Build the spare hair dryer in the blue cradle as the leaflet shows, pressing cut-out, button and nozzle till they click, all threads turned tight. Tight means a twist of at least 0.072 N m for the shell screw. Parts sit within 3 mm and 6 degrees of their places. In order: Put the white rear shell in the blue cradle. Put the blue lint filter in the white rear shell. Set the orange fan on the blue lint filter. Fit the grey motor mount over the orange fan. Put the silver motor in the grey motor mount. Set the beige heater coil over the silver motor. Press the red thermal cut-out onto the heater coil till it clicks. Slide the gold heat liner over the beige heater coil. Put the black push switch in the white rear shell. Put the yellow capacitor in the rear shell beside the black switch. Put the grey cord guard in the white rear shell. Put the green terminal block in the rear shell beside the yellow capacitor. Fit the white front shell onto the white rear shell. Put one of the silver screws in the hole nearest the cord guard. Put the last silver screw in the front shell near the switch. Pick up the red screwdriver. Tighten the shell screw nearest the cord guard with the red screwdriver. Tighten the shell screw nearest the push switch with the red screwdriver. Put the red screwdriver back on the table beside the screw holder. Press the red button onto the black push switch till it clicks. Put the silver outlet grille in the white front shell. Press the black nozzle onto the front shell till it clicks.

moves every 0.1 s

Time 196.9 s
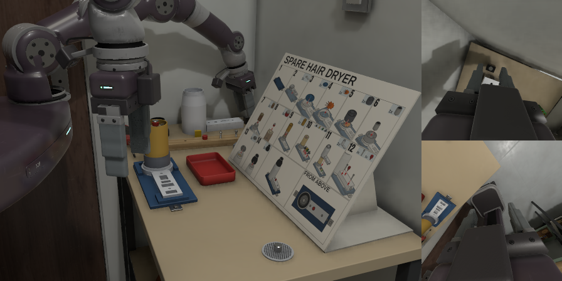C521 R471560386500600500478500403071e418458385 L528599575525596515552500415039e465512526

L499519500500499499500
L499510499
hold
L499499498
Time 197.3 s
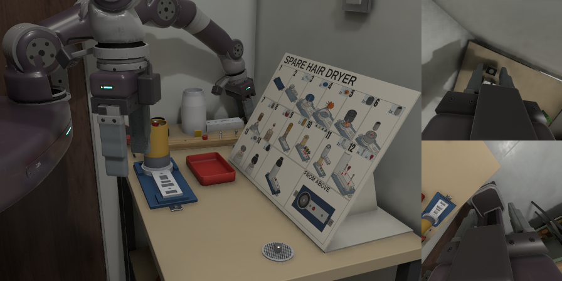C521 R471560386500600500478500403071e418458385 L528603575525596515553500415039e466515527

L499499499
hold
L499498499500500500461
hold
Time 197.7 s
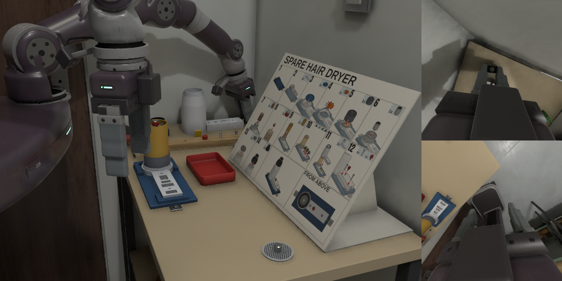C521 R471560386500600500478500403071e418458385 L528603575525596515553500415021e466515527

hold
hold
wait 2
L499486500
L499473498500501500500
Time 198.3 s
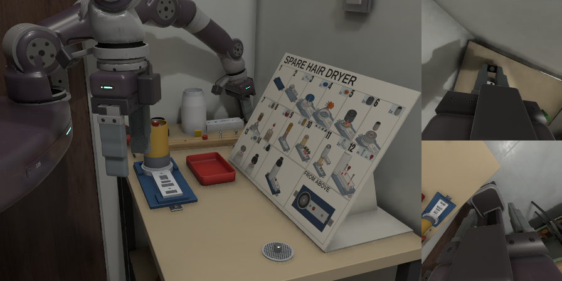C521 R471560386500600500478500403071e418458385 L528601575525596515553500415021e466514527

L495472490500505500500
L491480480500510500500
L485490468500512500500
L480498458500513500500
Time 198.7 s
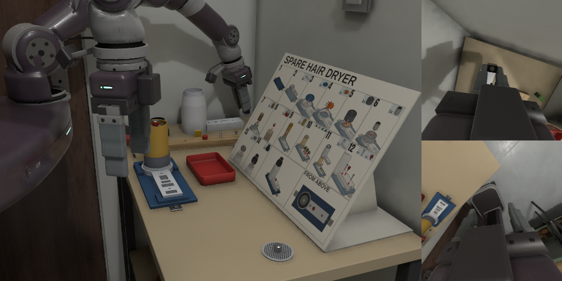C521 R471560386500600500478500403071e418458385 L524593567527595513542500409021e462501523

L477502453499515501500
L478504453499516501500
L483512464499512501500
L489520478499508500500
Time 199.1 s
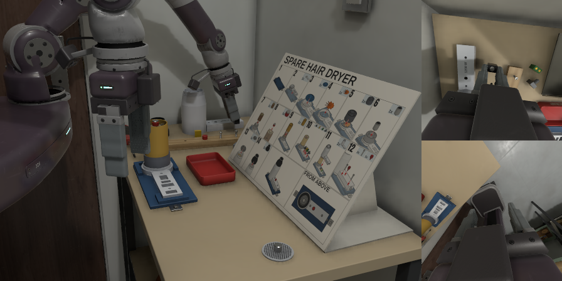C521 R471560386500600500478500403071e418458385 L516596549529596507522500402021e459492516

L495520490500504500500
L498514497
L499507499
L499503499
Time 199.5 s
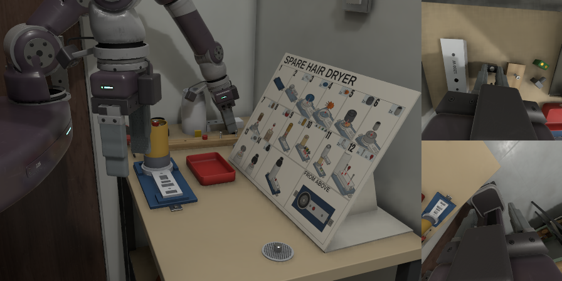C521 R471560386500600500478500403071e418458385 L515603546529596506519500402021e461495516

hold
hold
hold
L499499500500500500518
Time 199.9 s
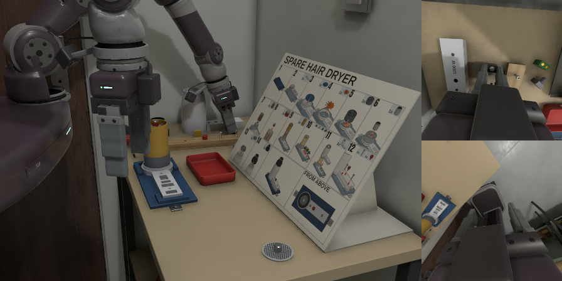C521 R471560386500600500478500403071e418458385 L515603546529596506519500402023e461495516

hold
hold
hold
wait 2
L500489499
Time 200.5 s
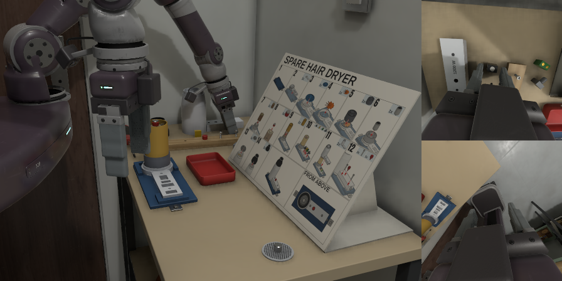C521 R471560386500600500478500403071e418458385 L515603546529596505519500402039e461495516

L500480499500497500497
L499482500499486501500
L499489501499475502500
L500492500499470502500
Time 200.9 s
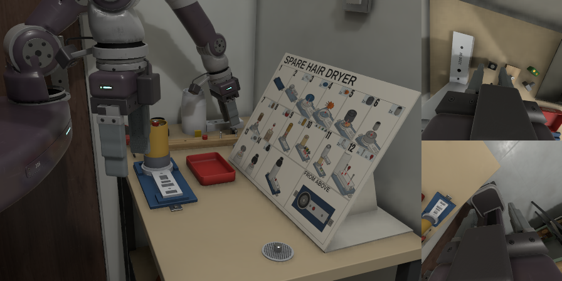C521 R471560386500600500478500403071e418458385 L515596546525596511543499410036e460491514

L501492500498467502495
L501492500498466503500
L500494500499467503500
L500494499499467502500
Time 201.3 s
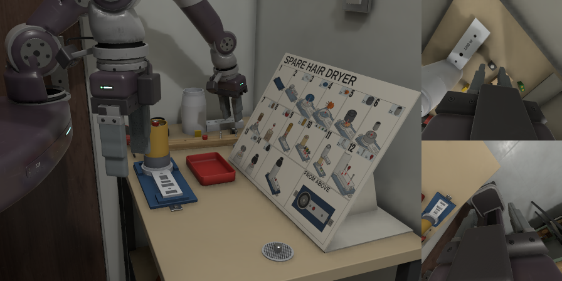C521 R471560386500600500478500403071e418458385 L516594547513597519581500442031e463491510

L500494499498466501500
L500493498497467500500
L501493498497467500500
L501495498497467501500
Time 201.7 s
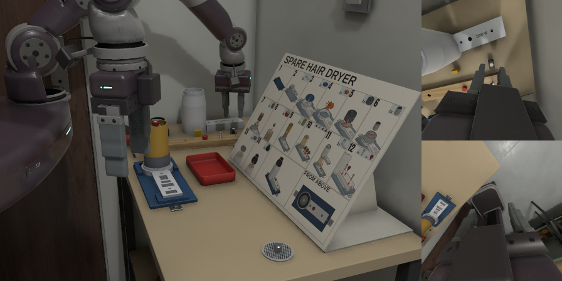C521 R471560386500600500478500403071e418458385 L516591546503598518599499489031e465493509

L500497498497469501500
L499502498498477500500
L499505499499486500500
L499505499500494500500
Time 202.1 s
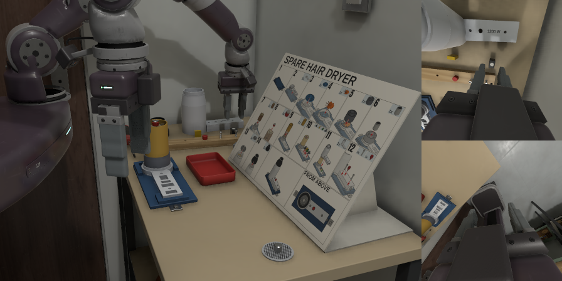C521 R471560386500600500478500403071e418458385 L516593546496599515598500519031e467496510

L500503500
hold
hold
L499499499
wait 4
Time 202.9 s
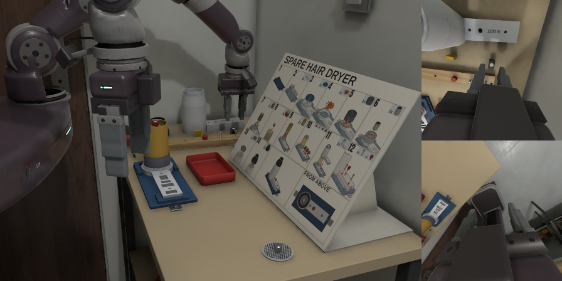C521 R471560386500600500478500403071e418458385 L516594546497599516598500519031e468497510

L499510499
L499521499
L500523500
L500519500
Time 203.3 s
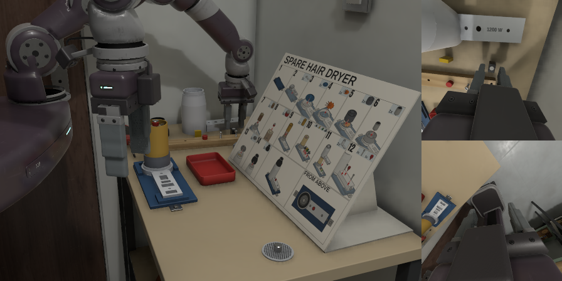C521 R471560386500600500478500403071e418458385 L516601546496599516598500519031e470502511

L499510499
hold
hold
hold
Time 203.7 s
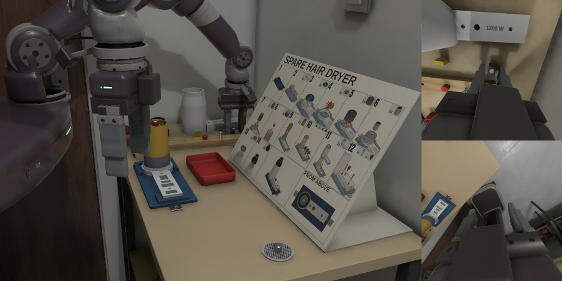C521 R471560386500600500478500403071e418458385 L516604546497599516598500519031e470504511

L499499500499500500469
hold
hold
hold
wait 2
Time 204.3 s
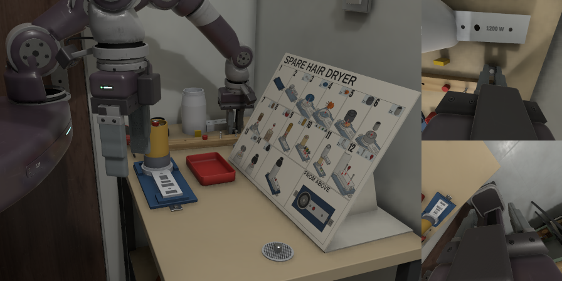C521 R471560386500600500478500403071e418458385 L516604546497599515598500519015e470504511

L500485499
L499472497
L493469484
L488473469500499500500
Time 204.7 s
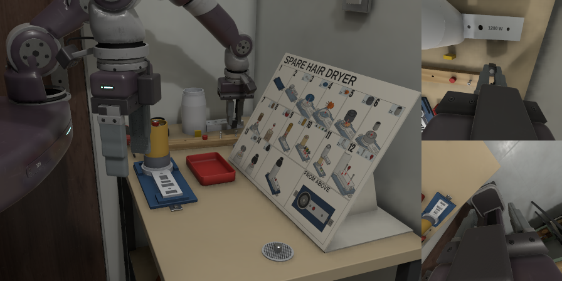C521 R471560386500600500478500403071e418458385 L515595543497599515598500519015e467496509

L485481458500498500500
L483491453500497501500
L482496451
L482498450499498501500
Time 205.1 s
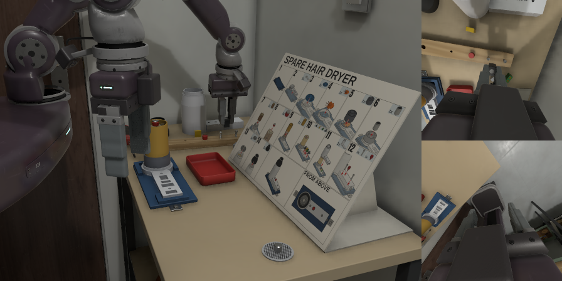C521 R471560386500600500478500403071e418458385 L510590526497599516598500522015e463485497

L481498450499497500500
L481498450
L480497450499498501500
L479497451499498501500
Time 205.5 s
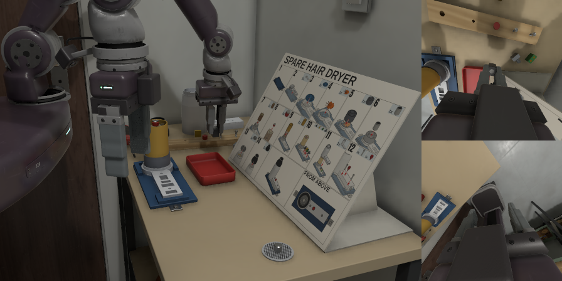C521 R471560386500600500478500403071e418458385 L502589502496599516597500525015e459479486

L477498452499498501500
L475498454499497500500
L471497456499497500500
L468497458499497501500
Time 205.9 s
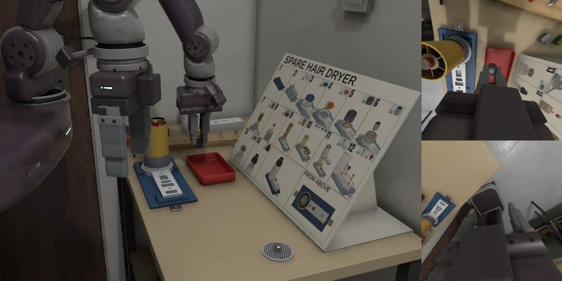C521 R471560386500600500478500403071e418458385 L493588484496599515596499528015e453475475

L464498461499497501500
L463500465
L469510473499498501500
L478520481
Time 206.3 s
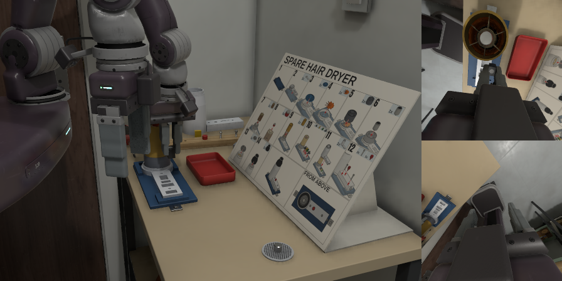C521 R471560386500600500478500403071e418458385 L477589466495599515595500532015e446472467

L488522490
L496517497
L499510500
L499505500
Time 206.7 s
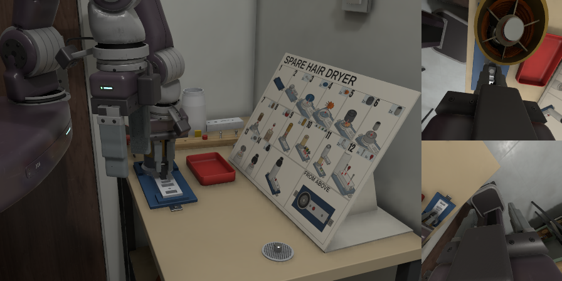C521 R471560386500600500478500403071e418458385 L475597464494599514595501533015e450476464

hold
hold
hold
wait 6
L500500502
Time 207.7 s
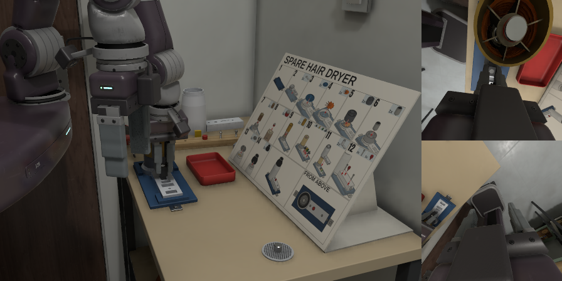C521 R471560386500600500478500403071e418458385 L474597464494599514595501533015e450477463

hold
hold
hold
L499502500500499499500
L499505501
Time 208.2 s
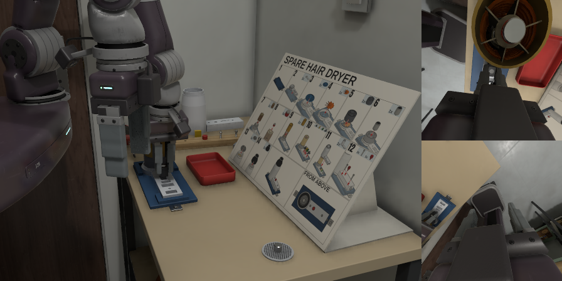C521 R471560386500600500478500403071e418458385 L475597464494599514594501533015e450477464

L500506501
L500507500
L499507500
L499507501
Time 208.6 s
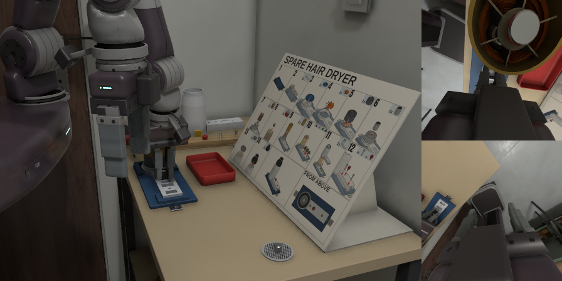C521 R471560386500600500478500403071e418458385 L475601464495599514594500533015e452480463

L500503501
hold
hold
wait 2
L499501501
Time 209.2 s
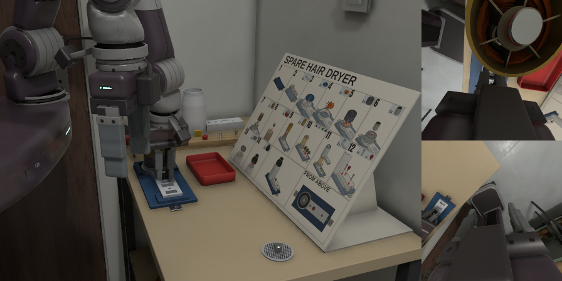C521 R471560386500600500478500403071e418458385 L475601464495599514594500533015e453480463

L500500501500500499510
hold
hold
L499499500
